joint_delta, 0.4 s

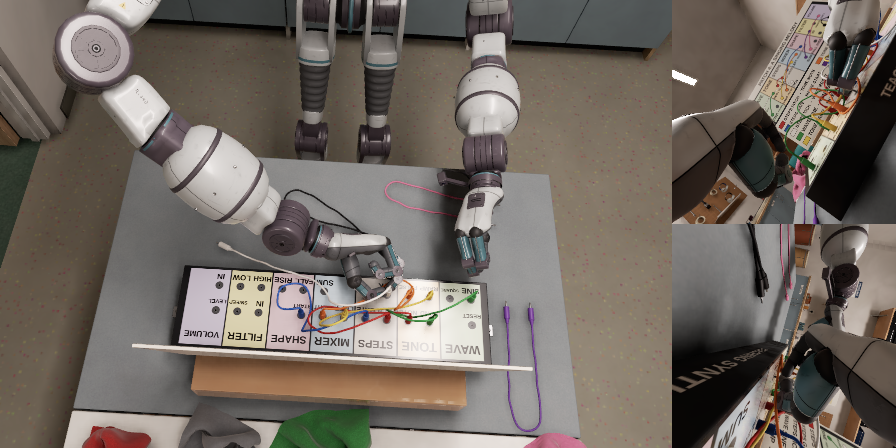R joints 89 29 -122 90 -126 -20 124, 680 110 82, 73 57 -39, -61 79 1, 0, tips 24 43 133, 27 68 136, 9 56 78. L joints 0 17 -1 116 -5 -16 -7, 644 282 122, 79 25 -56, -61 41 -68, 0, tips 24 -46 133, 27 -71 135, 9 -54 93. Torso joints 553. Base. Camera 1063 -10 1194, -43 0 -90, -5 100 3

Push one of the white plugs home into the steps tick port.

R498500499499500500499500t502510496i502489494m500500500 L501500500501500500500500t499500501i500500500m500500500 B500500500
